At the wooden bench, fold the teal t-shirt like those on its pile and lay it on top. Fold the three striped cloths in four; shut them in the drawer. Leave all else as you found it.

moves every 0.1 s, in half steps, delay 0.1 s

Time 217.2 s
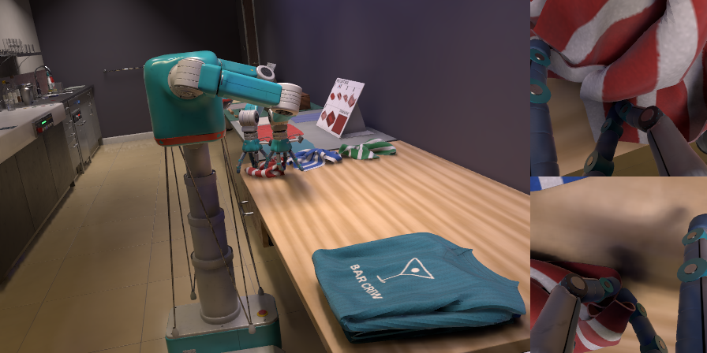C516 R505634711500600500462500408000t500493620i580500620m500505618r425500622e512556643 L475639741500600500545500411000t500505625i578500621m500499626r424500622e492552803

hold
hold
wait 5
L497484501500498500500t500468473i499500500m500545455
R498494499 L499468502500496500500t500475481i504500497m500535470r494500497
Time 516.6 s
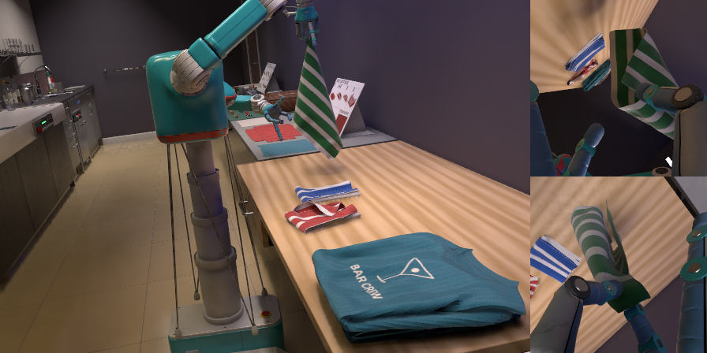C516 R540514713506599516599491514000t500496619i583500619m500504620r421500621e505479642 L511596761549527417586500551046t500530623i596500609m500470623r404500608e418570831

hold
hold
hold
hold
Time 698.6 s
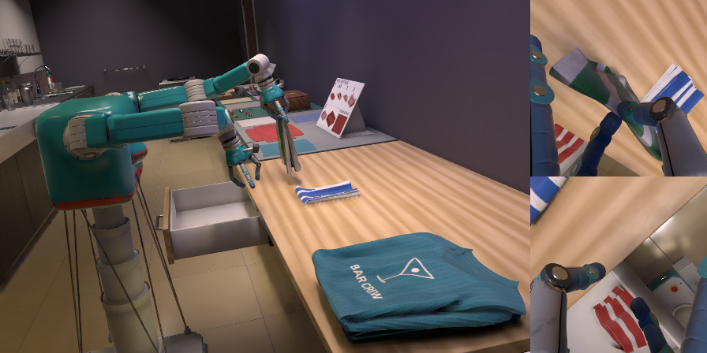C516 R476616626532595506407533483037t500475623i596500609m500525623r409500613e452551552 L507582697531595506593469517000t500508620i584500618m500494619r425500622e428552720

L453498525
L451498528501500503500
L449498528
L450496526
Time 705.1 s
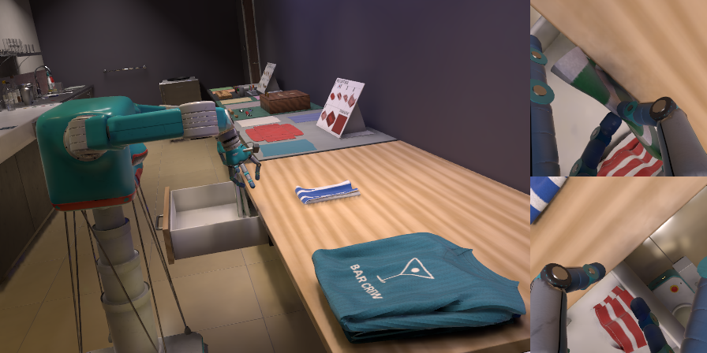C516 R476616626532595506407533483037t500475623i596500609m500525623r409500613e452551552 L457631725527596505595472517000t500508620i584500618m500494619r425500622e387577769

L488502498
L479502498
L475504496
L473506495
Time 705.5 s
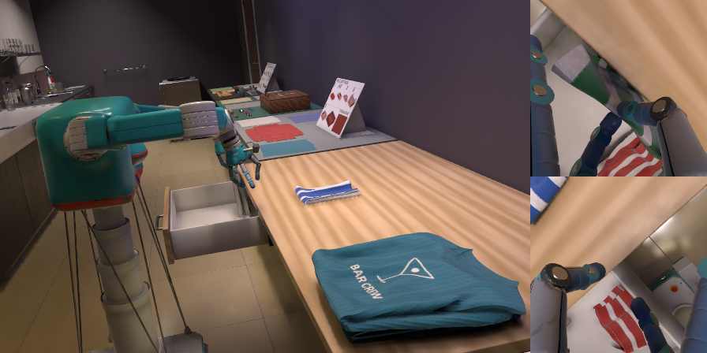C516 R476616626532595506407533483037t500475623i596500609m500525623r409500613e452551552 L454632724527596505594472517000t500508620i584500618m500494619r425500622e386578770

L473510495
L473510495
L473510495
L472510497
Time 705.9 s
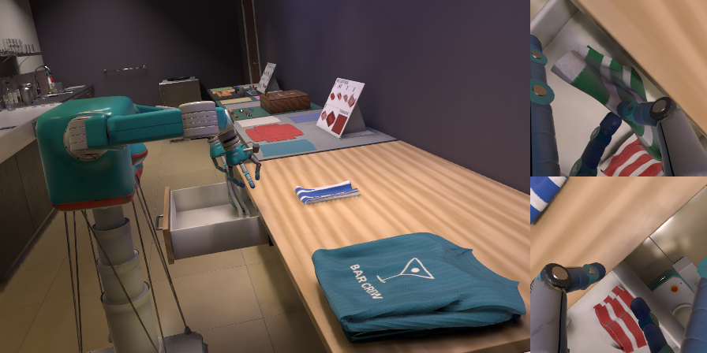C516 R476616626532595506407533483037t500475623i596500609m500525623r409500613e452551552 L448635723528596505594472517000t500508620i584500618m500494619r425500622e383578771

L472512497
L475514496499500497500
L476514494500500496500
L475514496
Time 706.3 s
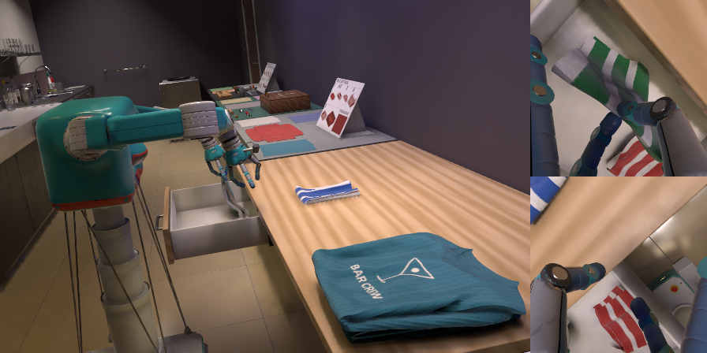C516 R476616626532595506407533483037t500475623i596500609m500525623r409500613e452551552 L443638722529596505594471517000t500508620i584500618m500495619r425500622e379579773

L475516496502500496500
L477518497500500496500
L478518495
L478516495500500496500
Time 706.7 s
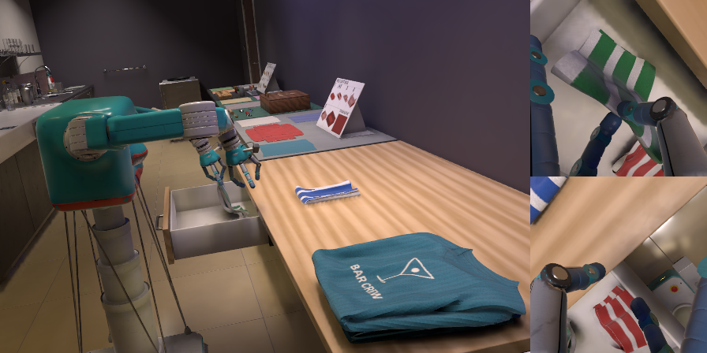C516 R476616626532595506407533483037t500475623i596500609m500525623r409500613e452551552 L438642721531595506593468517000t500508620i584500618m500495619r425500622e375581773

L478516495
L477518497502500496500
L477518497
L478518495
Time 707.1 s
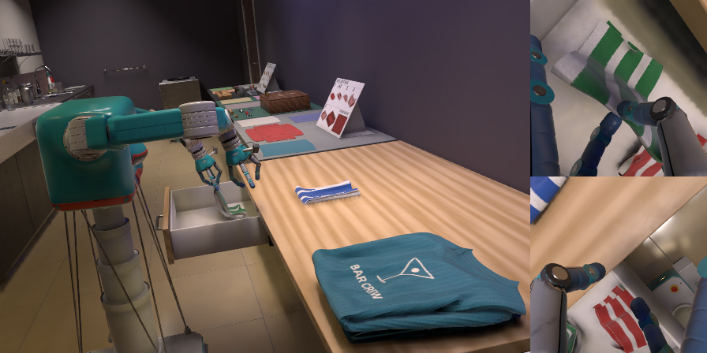C516 R476616626532595506407533483037t500475623i596500609m500525623r409500613e452551552 L433646720534594506592465517000t500508620i584500618m500495619r425500622e372583774

L480516496499500497500
L478516495
L477518497501500498500
L479518498
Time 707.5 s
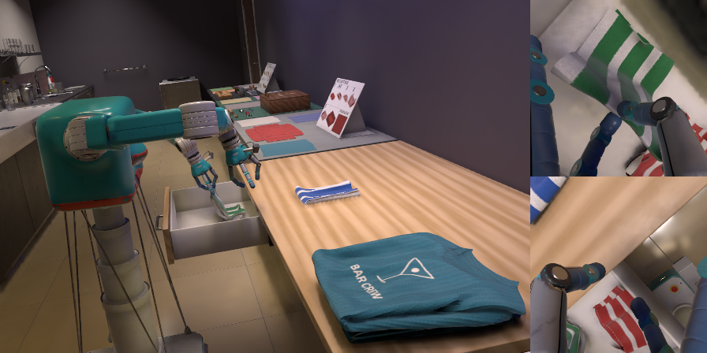C516 R476616626532595506407533483037t500475623i596500609m500525623r409500613e452551552 L429651720535593506592464517000t500508620i584500618m500495619r425500622e369586774

L480518496501500498500
L480516496
L482514495499500497500
L488510498
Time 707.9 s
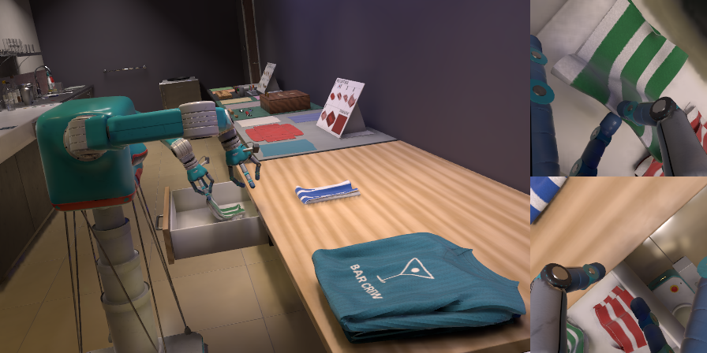C516 R476616626532595506407533483037t500475623i596500609m500525623r409500613e452551552 L425655719536593507591463516000t500508620i584500618m500495619r425500622e366588774

L492506498
L496502500
hold
hold
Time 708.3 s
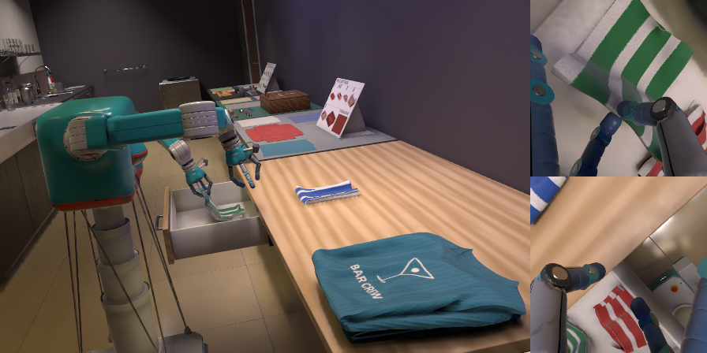C516 R476616626532595506407533483037t500475623i596500609m500525623r409500613e452551552 L423657718537593506591463517000t500508620i584500618m500495619r425500622e364589774

hold
hold
hold
hold
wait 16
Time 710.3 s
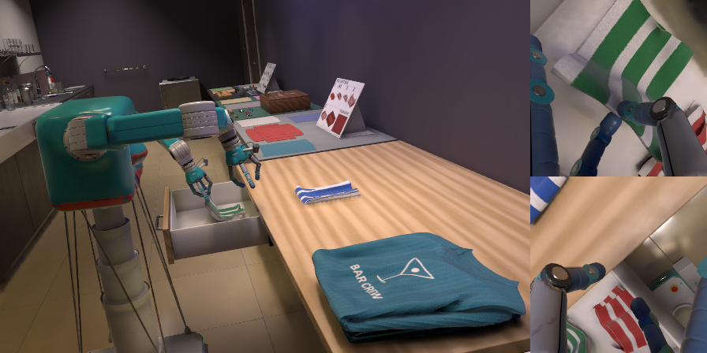C516 R476616626532595506407533483037t500475623i596500609m500525623r409500613e452551552 L423657719537593506591463517000t500508620i584500618m500495619r425500622e364589774

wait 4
L496500500
L492504498
L488508498
L486512497
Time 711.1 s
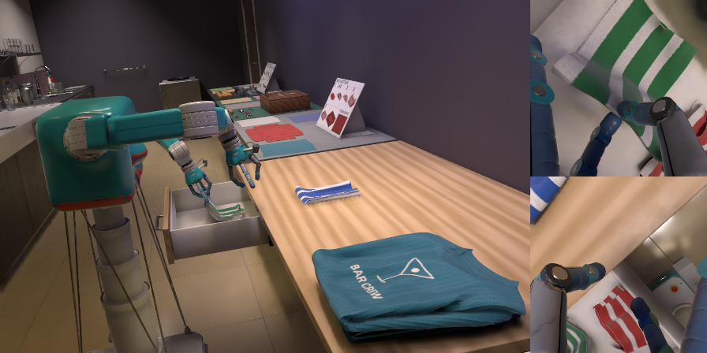C516 R476616626532595506407533483037t500475623i596500609m500525623r409500613e452551552 L423657718537593506591463517000t500508620i584500618m500495619r425500622e364590774

L484514496501500503500
L483514498
L483514498499500502500
L484514496499500502500
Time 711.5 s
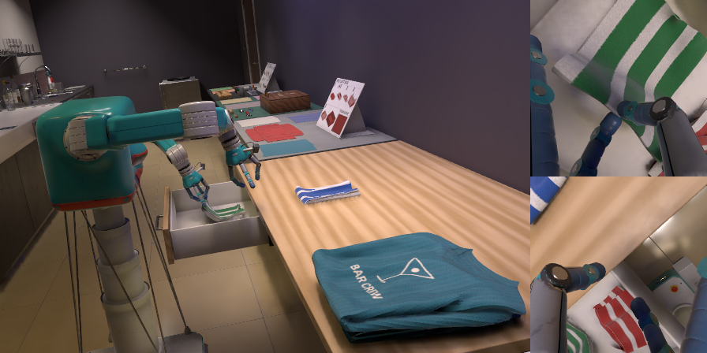C516 R476616626532595506407533483037t500475623i596500609m500525623r409500613e452551552 L420661718536593507592464516000t500508620i584500618m500495619r425500622e362591773

L486514497
L484516496499500502500
L483516498
L485514499499500502500
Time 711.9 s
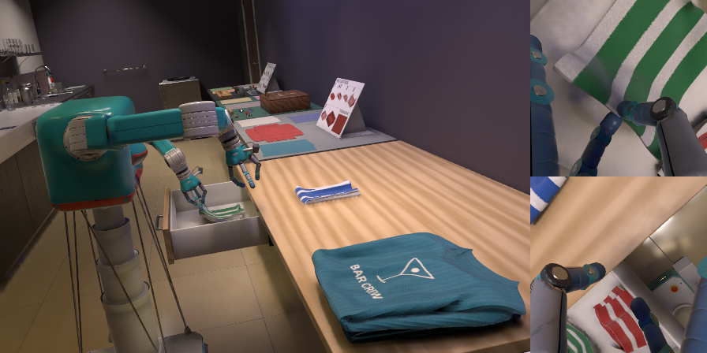C516 R476616626532595506407533483037t500475623i596500609m500525623r409500613e452551552 L416664717534594506592465517000t500508620i584500618m500495619r425500622e360593773

L486514497
L486516497501500503500
L485516499
L485516499499500502500
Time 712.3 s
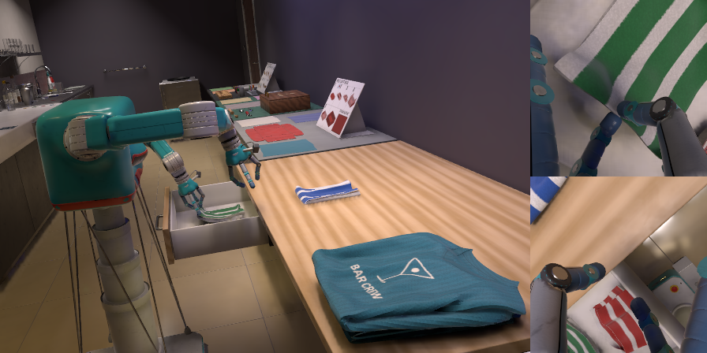C516 R476616626532595506407533483037t500475623i596500609m500525623r409500613e452551552 L413669717533594506593467517000t500508620i584500618m500495619r425500622e359595772

L484516496499500502500
L486516497499500502500
L488514498
L489512499501500503500
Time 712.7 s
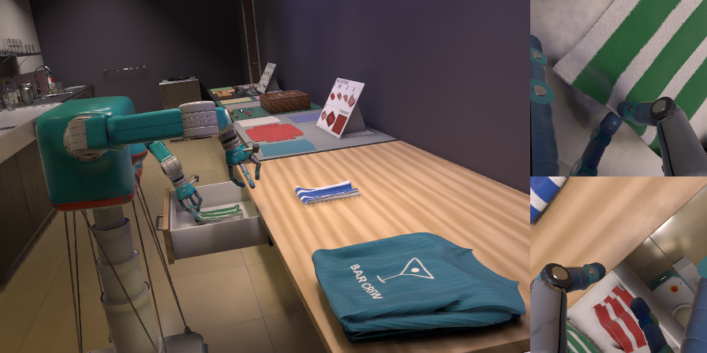C516 R476616626532595506407533483037t500475623i596500609m500525623r409500613e452551552 L410673716532595505593468517000t500508620i584500618m500495619r425500622e357597771

L490508497
L494506499
L496502500
hold
